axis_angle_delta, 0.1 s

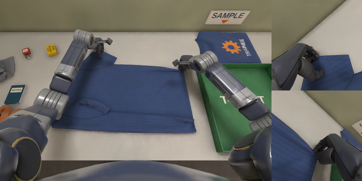R 555 -259 17, 0 0 -100, 100 0 0, 0, tips 12 51 119, 20 57 125, 3 57 126, -12 51 122, -27 53 109. L 679 211 23, 0 0 -100, -100 0 0, 42, tips 15 -19 124, 21 -75 125, 4 -75 125, -12 -76 121, -28 -77 110. Base. Head 0 62. Camera 98 0 637, 47 0 -88, 0 -100 0

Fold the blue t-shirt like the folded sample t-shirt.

right position: 0.0 0.0 0.0; thumb: 0.8 2.4 -1.6; index: 0.0 -2.2 -1.0; middle: 0.1 -1.4 -0.7; ring: 0.0 0.0 0.0; little: 0.0 0.0 0.0
left position: 0.0 0.0 -0.3; gripper: 4.1; thumb: 0.0 0.0 0.0; index: 0.0 0.0 0.0; middle: 0.0 0.0 0.0; ring: 0.0 0.0 0.0; little: 0.0 0.0 0.0
base: 0.0 0.0 0.0
